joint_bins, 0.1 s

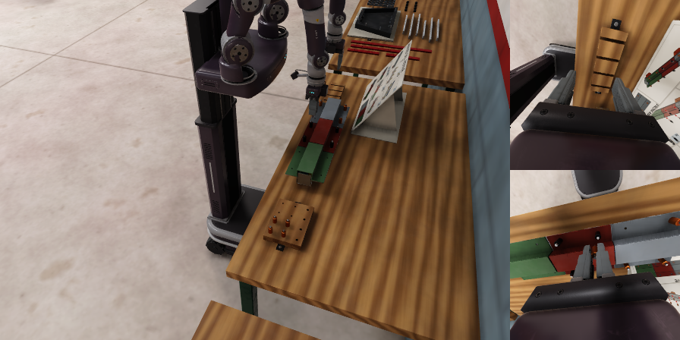R joints -29 15 48 106 -6 11 35, 311 -51 1032, 1 -2 -100, 1 100 -2, 12. L joints 33 25 31 118 -2 6 -121, 295 341 1033, -1 0 -100, 100 0 -1, 68. Torso joints 897. Base. Camera 553 -1271 1855, -28 68 -68, 93 36 -2

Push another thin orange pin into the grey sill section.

118 136 126 119 128 130 138 0 128 128 128 128 128 128 128 184 128 128 128 128
